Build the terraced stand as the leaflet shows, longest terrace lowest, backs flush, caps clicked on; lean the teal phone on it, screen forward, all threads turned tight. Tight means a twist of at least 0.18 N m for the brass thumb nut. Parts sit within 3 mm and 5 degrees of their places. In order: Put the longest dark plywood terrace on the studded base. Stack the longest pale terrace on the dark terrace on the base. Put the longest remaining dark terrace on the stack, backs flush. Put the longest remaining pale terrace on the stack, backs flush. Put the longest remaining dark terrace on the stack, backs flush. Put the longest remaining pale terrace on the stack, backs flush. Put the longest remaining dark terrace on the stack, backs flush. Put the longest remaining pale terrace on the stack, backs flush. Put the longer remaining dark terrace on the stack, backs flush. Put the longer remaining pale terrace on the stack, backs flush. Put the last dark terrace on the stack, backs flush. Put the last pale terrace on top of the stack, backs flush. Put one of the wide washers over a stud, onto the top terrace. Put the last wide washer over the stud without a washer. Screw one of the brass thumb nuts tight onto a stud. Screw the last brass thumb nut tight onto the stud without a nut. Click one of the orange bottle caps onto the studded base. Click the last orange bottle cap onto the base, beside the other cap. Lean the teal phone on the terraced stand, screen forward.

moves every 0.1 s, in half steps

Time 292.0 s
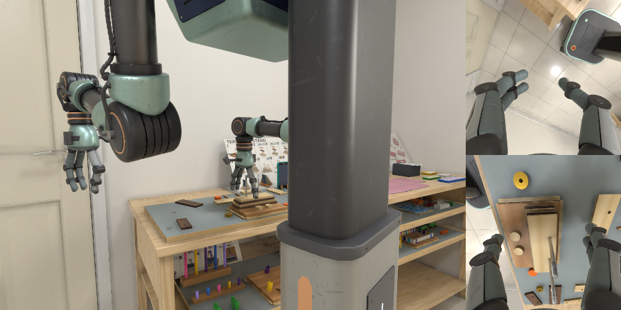C506 R510556497500600501454499589126t500427646i512572647m488573647e565497439 L409532416500600500585500447048t500533646i512468646m488468646e462498362

R502462499t500512500i500488500
R500442497t500509500i500489500m500489500
R502432499t500506500i500489500m500489500
R515436508t500505500i500489500m500488500
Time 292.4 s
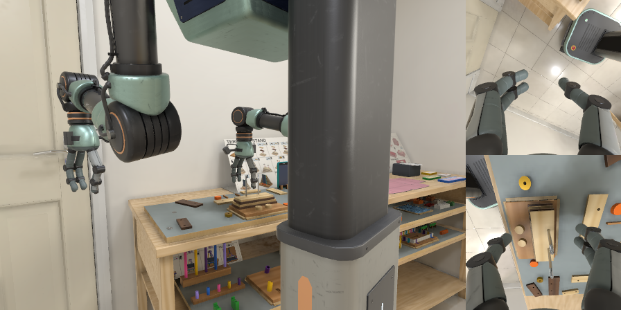C506 R510545497500600501454499589099t500440646i512557647m488557647e568496442 L409532415500600500585500447048t500533646i512468646m488468646e462498362

R533454519t500505500i500489500m500489500
R552482532500502500500t500507499i500489497m500488496
R565510538t500508500i500489493m500488492
R572522543t500508500i500488487m500490489
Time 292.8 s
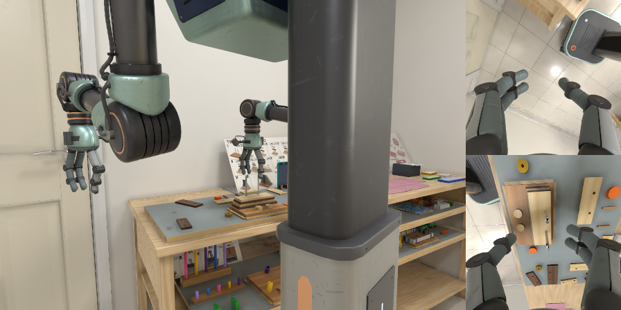C506 R520541503500600501455499589076t500448646i512542644m488540643e580490450 L409532416500600500585500447048t500533646i512468646m488468646e462498362

R571524544t500509497i500495493m500496493
R567524543t500509493i500496493m500497494
R569526543t500509490
R568526541
